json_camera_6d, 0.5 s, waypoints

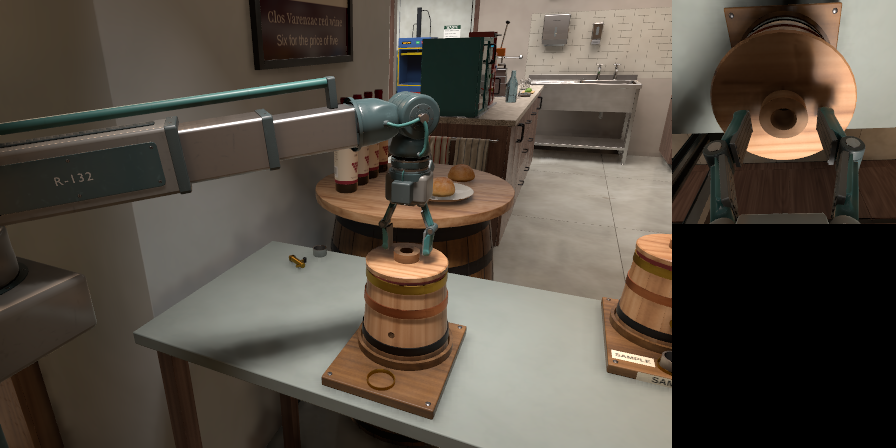R 128 36 826, 3 93 36, 90 14 -42, 60. Base. Camera 557, -2 -93 -36
{"arm": {"position": [0.128, 0.036, 0.826], "rotation": [0.439, -0.338, 0.833, 0.898, 0.138, -0.418], "gripper": 0.060}, "base": [0.000, 0.000, 0.000]}

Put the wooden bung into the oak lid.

{"arm": {"position": [0.170, -0.022, 0.918], "rotation": [0.439, -0.336, 0.833, 0.898, 0.140, -0.417], "gripper": 0.060}, "base": [0.000, 0.000, 0.000]}
